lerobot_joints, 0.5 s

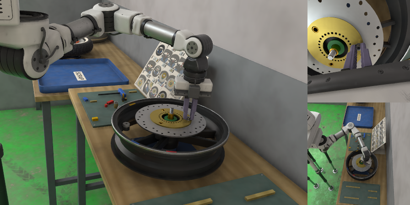R joints -45 101 92 109 80 84 -130, 709 -77 138, 0 0 -100, 92 -39 0, 11. Torso joints 648. Base. Camera 249 -801 541, 38 83 -40, 92 -38 8
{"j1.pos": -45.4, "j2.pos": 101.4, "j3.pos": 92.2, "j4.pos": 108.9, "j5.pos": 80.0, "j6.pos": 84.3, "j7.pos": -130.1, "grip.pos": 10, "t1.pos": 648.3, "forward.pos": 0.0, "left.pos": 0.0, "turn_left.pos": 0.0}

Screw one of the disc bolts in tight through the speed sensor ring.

{"j1.pos": -45.5, "j2.pos": 98.7, "j3.pos": 90.4, "j4.pos": 108.9, "j5.pos": 81.9, "j6.pos": 86.7, "j7.pos": -71.7, "grip.pos": 0, "t1.pos": 648.2, "forward.pos": 0.0, "left.pos": 0.0, "turn_left.pos": 0.0}
